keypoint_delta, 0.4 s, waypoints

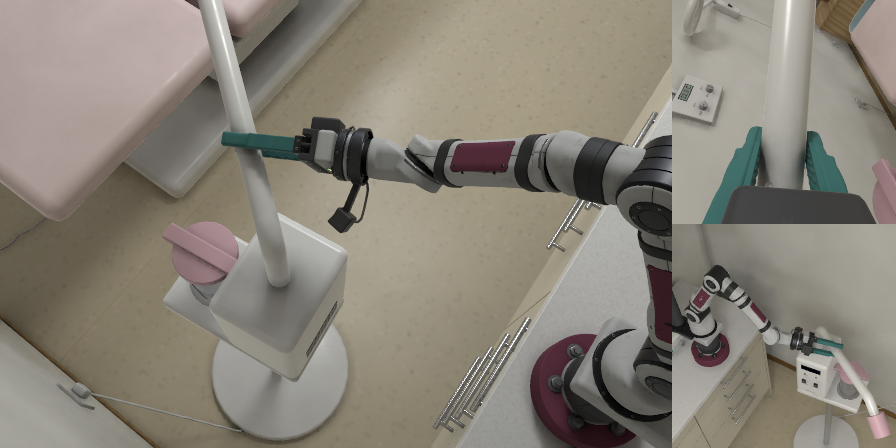R -111 697 401, -95 22 23, 28 92 26, 32. Camera 1849, 2 92 38, 100 -2 0

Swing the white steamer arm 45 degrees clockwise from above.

R502497501493480495508524506
